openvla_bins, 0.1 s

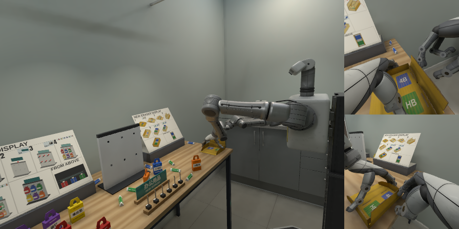R 388 211 1520, -29 92 -26, -92 -20 34, 26, tips 15 30 134, 26 72 135, 7 72 135, -11 43 71. L 333 263 1463, 32 87 38, 76 1 -65, 104, tips 6 39 115, 25 -126 125, 7 -124 132, -12 -126 124. Base. Camera 553, -7 -98 -17

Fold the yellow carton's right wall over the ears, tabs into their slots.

126 128 125 136 108 132 63 128 128 128 128 128 128 128 128 128 128 128 128 128 128 128 128 128 128 255 128 128 128 128 128 128 128 128 128 128 128 128 128 128 128
